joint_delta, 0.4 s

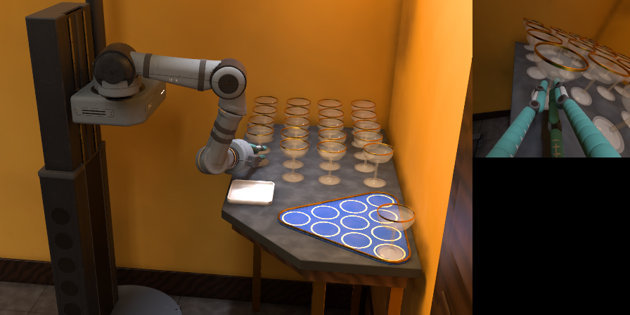R joints 69 -77 89 111 -27 -101 134, 455 155 36, 33 90 -28, 55 5 83, 16. Torso joints 820. Base. Camera 672 -1604 801, -15 90 -40, 99 17 1

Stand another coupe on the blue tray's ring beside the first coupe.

R506498479523499500498494 B500500500
